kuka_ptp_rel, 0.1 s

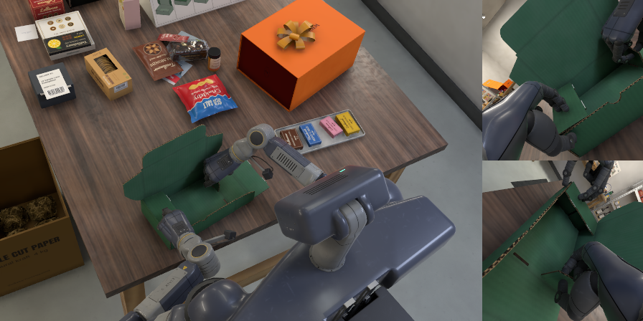R joints 40 38 -56 76 67 -74 -83, 530 -127 31, 29 4 -96, -1 100 4, 0, tips 16 36 105, 19 51 107, 6 45 61, -10 43 56, -22 42 51. L joints 52 47 -119 117 -18 -74 80, 441 72 79, 37 -3 -93, -92 9 -38, 42, tips 16 -17 124, 23 -68 125, 5 -79 128, -10 -40 66, -22 -39 60. Torso joints 691. Base. Camera -178 476 1496, 41 -41 -82, -60 -80 10

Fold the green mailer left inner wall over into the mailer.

R: PTP_REL {A1 0.00, A2 -0.02, A3 -0.03, A4 0.08, A5 -0.05, A6 0.00, A7 0.08}
L: PTP_REL {A1 -0.85, A2 1.64, A3 2.20, A4 -0.45, A5 5.93, A6 1.15, A7 -2.96}
L: GRIP(60.5)
L: SET_thumb({thumb_x -0.3, thumb_y 3.4, thumb_z -0.7})
